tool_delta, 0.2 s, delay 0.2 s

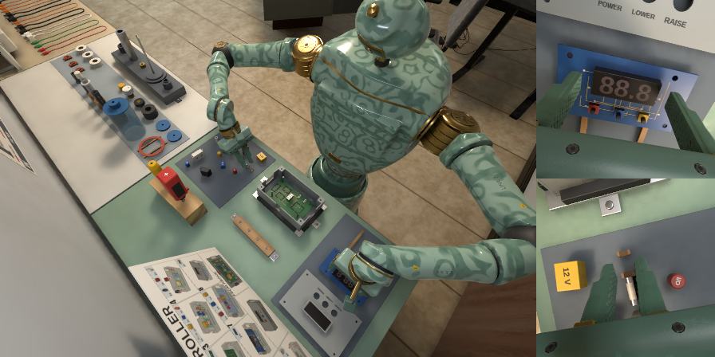R -74 718 490, 34 88 -34, -70 0 -71, 20. L 219 712 100, 0 100 0, -71 0 70, 86. Base. Camera 1616, 0 86 51, 100 0 0

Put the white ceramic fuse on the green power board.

R481500491501510499500 L500501499 B500500500
